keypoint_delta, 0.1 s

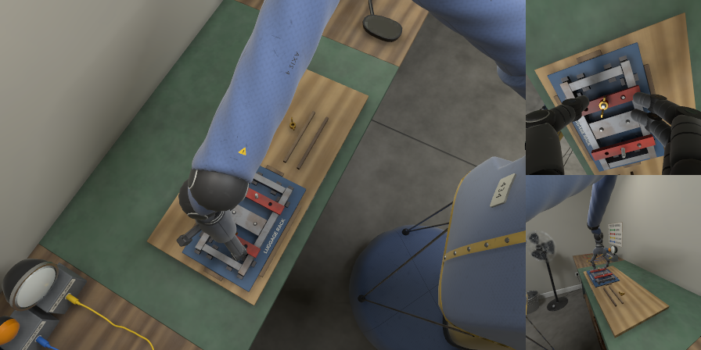R -140 919 223, 0 100 0, -61 0 79, 70, tips 0 -52 176, 15 41 171, -15 40 171. Base. Camera 992, -5 93 37, 100 5 0

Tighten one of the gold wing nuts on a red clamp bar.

R518502491495499506506500493t500499500i500490489m500490489 B500500500
